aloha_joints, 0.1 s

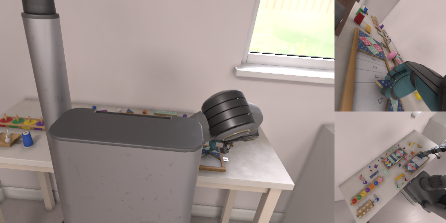R joints 124 43 70 122 10 53 -109, 304 -194 32, 15 14 -98, 68 70 21, 19, tips 13 23 104, 21 54 105, 5 54 106. Torso joints 451. Base. Camera -434 -60 567, 89 2 -46, 6 -100 7
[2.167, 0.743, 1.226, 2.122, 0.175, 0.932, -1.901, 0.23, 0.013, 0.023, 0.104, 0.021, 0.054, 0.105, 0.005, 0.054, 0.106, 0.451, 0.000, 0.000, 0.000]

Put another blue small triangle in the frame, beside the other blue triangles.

[2.159, 0.754, 1.211, 2.124, 0.167, 0.922, -1.907, 0.05, 0.013, 0.027, 0.104, 0.020, 0.052, 0.105, 0.005, 0.052, 0.105, 0.451, 0.000, 0.000, 0.000]
